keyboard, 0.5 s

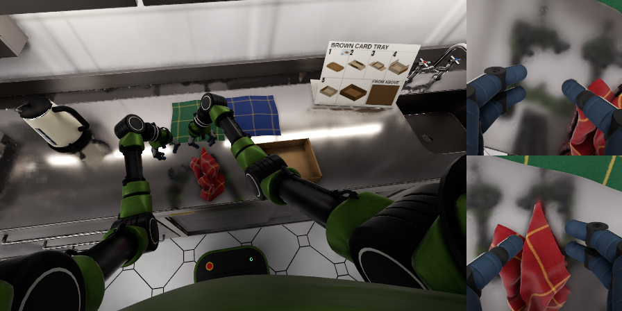R -132 801 500, 1 100 0, 92 -1 38, 40, tips 0 -30 145, 12 28 146, -12 28 146. L -279 795 450, 0 100 0, 89 0 45, 34, tips 0 26 146, 12 -25 147, -12 -25 146. Base. Camera 873, 0 88 48, 100 0 0

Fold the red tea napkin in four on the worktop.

R> a3 f24 s2
